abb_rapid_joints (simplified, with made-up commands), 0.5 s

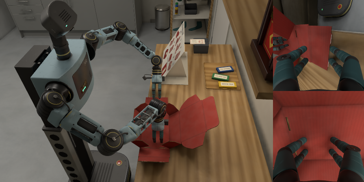R joints 55 16 -76 79 57 -87 -32, 466 -30 17, 0 0 -100, -5 100 0, 59, tips 19 -37 131, 19 38 131, -19 37 131, -19 -38 131. L joints 64 71 -96 94 120 -49 -84, 432 266 34, 4 -58 -82, -5 81 -58, 57, tips 18 36 131, 19 -37 131, -19 -37 131, -19 36 131. Torso joints 752. Base. Camera 549 -808 1033, -17 73 -66, 98 16 -8
T_ROB_R: MoveAbsJ [55.1,15.5,-76.2,79.2,56.5,-86.6,-32.1], v10, fine, tool0;
T_ROB_R: g_MoveTo 58.8;
T_ROB_R: Set_thumb [18.5,-37.3,131.0];
T_ROB_R: Set_index [18.6,37.7,131.1];
T_ROB_R: Set_middle [-18.6,37.0,131.2];
T_ROB_R: Set_ring [-18.6,-37.6,131.1];
T_ROB_L: MoveAbsJ [64.4,70.5,-95.6,93.6,119.6,-49.5,-84.3], v10, fine, tool0;
T_ROB_L: g_MoveTo 56.9;
T_ROB_L: Set_thumb [18.4,35.9,131.1];
T_ROB_L: Set_index [18.6,-37.2,131.0];
T_ROB_L: Set_middle [-18.6,-36.6,131.4];
T_ROB_L: Set_ring [-18.6,36.4,130.8];
Set_torso [751.6];
Set_base [0.0,0.0,0.0];

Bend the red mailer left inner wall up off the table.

T_ROB_R: MoveAbsJ [54.7,15.3,-76.5,78.0,56.4,-85.9,-32.6], v10, fine, tool0;
T_ROB_R: g_MoveTo 58.0;
T_ROB_R: Set_thumb [18.5,-36.2,131.2];
T_ROB_R: Set_index [18.6,38.6,131.2];
T_ROB_R: Set_middle [-18.6,35.3,131.9];
T_ROB_R: Set_ring [-18.6,-34.7,131.1];
T_ROB_L: MoveAbsJ [69.1,69.6,-98.6,97.7,116.6,-48.4,-77.5], v50, fine, tool0;
T_ROB_L: g_MoveTo 49.6;
T_ROB_L: Set_thumb [18.4,37.3,131.4];
T_ROB_L: Set_index [18.6,-37.5,131.5];
T_ROB_L: Set_middle [-18.6,-37.0,131.4];
T_ROB_L: Set_ring [-18.6,36.7,131.5];
Set_torso [750.3];
Set_base [0.0,0.1,0.0];
